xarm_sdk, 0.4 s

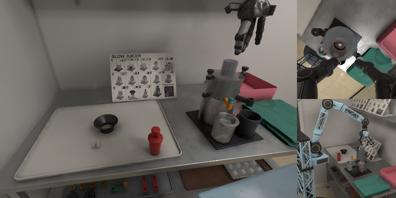R 596 -221 373, 1 0 -100, 50 -87 0, 38, tips 0 -31 176, 30 124 157, 0 30 178, -30 125 157. Camera 83 333 500, 83 -24 -51, -28 -96 1
arm.set_servo_cartesian([596.0, -220.8, 373.0, 179.8, -0.3, 29.8])
arm.set_gripper_position(211)
arm.move_thumb(0.0, -31.4, 175.8)
arm.move_index(30.3, 124.3, 157.1)
arm.move_middle(0.0, 29.7, 177.9)
arm.move_ring(-30.3, 124.7, 156.7)

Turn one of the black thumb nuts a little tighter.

arm.set_servo_cartesian([596.4, -205.1, 374.0, 179.7, -0.2, 60.3])
arm.move_thumb(0.0, -31.2, 175.6)
arm.move_index(30.3, 123.7, 157.6)
arm.move_middle(0.0, 29.8, 177.9)
arm.move_ring(-30.3, 125.3, 157.1)
